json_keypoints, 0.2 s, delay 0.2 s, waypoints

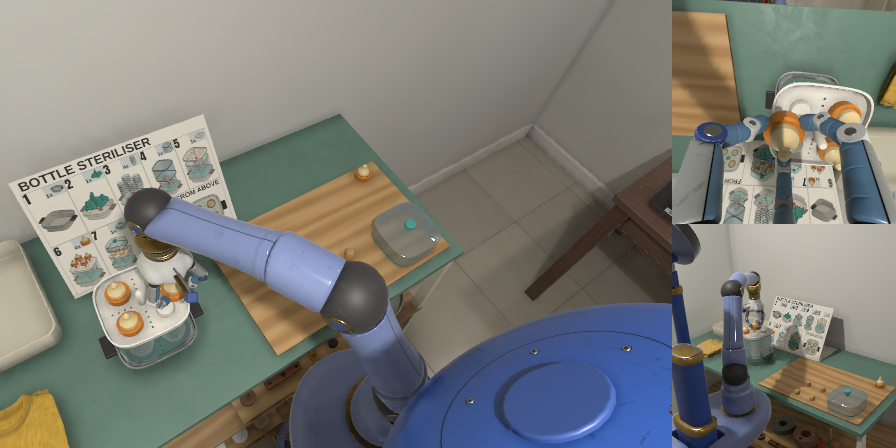R 454 257 231, 0 0 -100, 45 89 0, 39, tips 0 -27 145, 24 14 146, -24 14 145. Base. Camera 4 348 1111, 38 -42 -82, -57 -81 14
{"arm": {"points": [453.7, 257.2, 351.2, 440.9, 230.7, 231.2, 467.5, 283.0, 231.2], "thumb": [0.0, -27.1, 145.0], "index": [23.8, 13.8, 145.5], "middle": [-23.7, 13.7, 145.3]}, "base": [0.0, 0.0, 0.000]}

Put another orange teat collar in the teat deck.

{"arm": {"points": [451.1, 281.7, 334.2, 441.9, 262.3, 214.0, 460.9, 302.3, 214.3], "thumb": [0.0, -1.4, 131.9], "index": [-9.9, -5.7, 123.6], "middle": [8.6, -5.1, 124.0]}, "base": [-0.5, -0.3, -0.001]}
